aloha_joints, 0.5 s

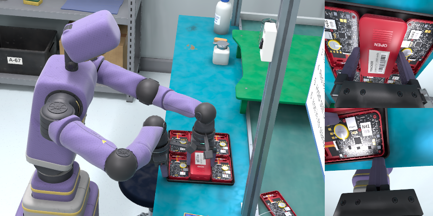R joints 97 42 -96 120 -109 81 -102, 371 -90 772, 21 1 -98, 4 -100 0, 0. L joints 84 -9 -52 41 51 -99 -47, 479 -36 785, 1 -6 -100, -100 -4 -1, 63. Torso joints 209. Camera 408 -1341 1878, -4 82 -57, 100 8 5
[1.471, -0.164, -0.914, 0.714, 0.884, -1.720, -0.817, 0.93, 1.694, 0.727, -1.673, 2.094, -1.897, 1.419, -1.784, 0.00, 0.209]

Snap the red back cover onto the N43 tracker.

[1.463, -0.163, -0.913, 0.710, 0.884, -1.708, -0.822, 1.00, 1.685, 0.727, -1.680, 2.089, -1.902, 1.413, -1.786, 0.00, 0.208]
